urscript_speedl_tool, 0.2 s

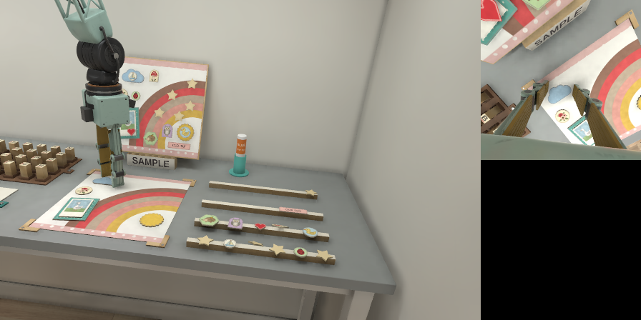R -344 438 858, 0 100 0, 68 0 -74, 68. Camera 464, 3 39 92, 100 -8 0

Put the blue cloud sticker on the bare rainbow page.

speedl(in_tool([0.000, 0.000, 0.000, 0.00, 0.00, 0.00]), a=5)
rq_move(147)
